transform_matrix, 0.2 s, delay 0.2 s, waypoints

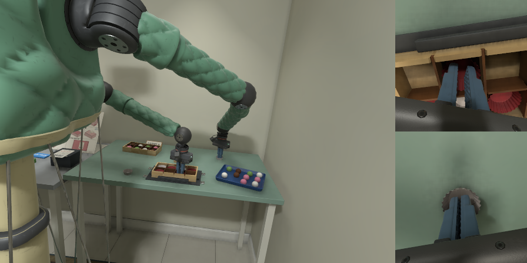R 878 -522 20, 0 0 -100, 50 87 0, 3. L 519 -343 32, 0 0 -100, 25 97 0, 11. Base. Camera -492 -586 541, 95 16 -26, 19 -98 9
right matrix: -0.865 0.502 -0.003 0.878 0.502 0.865 0.001 -0.522 0.003 0.000 -1.000 0.020; gripper: 0.003
left matrix: -0.968 0.252 0.004 0.519 0.252 0.968 0.002 -0.343 -0.003 0.003 -1.000 0.032; gripper: 0.011
base: 0.000 0.000 0.000

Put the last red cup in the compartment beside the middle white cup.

right matrix: -0.868 0.497 -0.008 0.879 0.497 0.868 -0.002 -0.523 0.006 -0.006 -1.000 0.018; gripper: 0.006
left matrix: -0.965 0.261 -0.001 0.518 0.261 0.965 0.008 -0.342 0.003 0.007 -1.000 0.029; gripper: 0.013
base: 0.000 0.000 -0.001
